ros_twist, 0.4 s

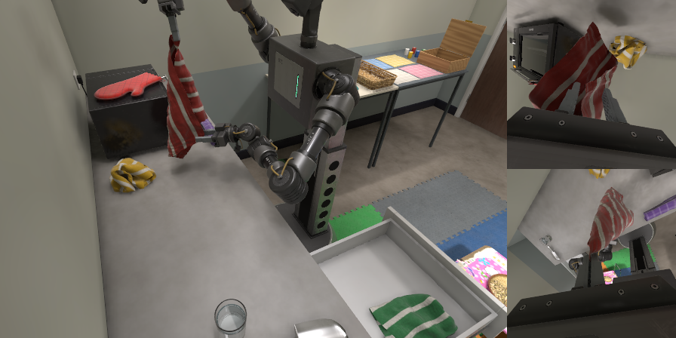R 551 -44 1456, 0 37 -93, -36 -87 -35, 2. L 518 -9 1080, 77 -60 -21, 61 79 0, 42. Camera 766 1016 1739, -33 -70 -63, -90 43 0

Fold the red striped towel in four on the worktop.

right_twist: {linear: {x: 0.000, y: 0.000, z: 0.000}, angular: {x: 0.00, y: 0.00, z: 0.00}}
right_gripper: {position: 0.001}
left_twist: {linear: {x: 0.000, y: -0.001, z: 0.000}, angular: {x: 0.00, y: 0.00, z: 0.00}}
left_gripper: {position: 0.028}
